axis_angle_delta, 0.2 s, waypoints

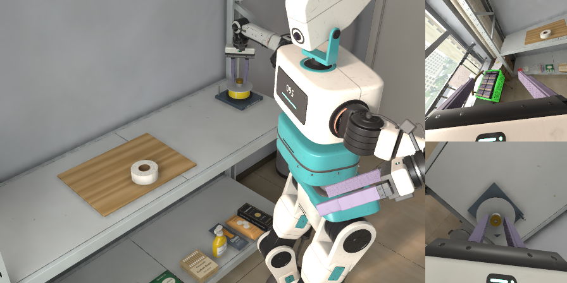R 16 -792 845, 0 0 -100, 91 -40 0, 43. L 274 472 1226, 79 -35 -50, -57 -73 -39, 128. Base. Camera 727 1168 1904, -24 -80 -56, -96 29 0

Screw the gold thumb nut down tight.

right position: 0.0 0.0 0.1; rotation: 0.11 -0.07 -0.99 0.3; gripper: 2.6
left position: -0.1 0.1 0.1
base: 0.0 0.0 0.0
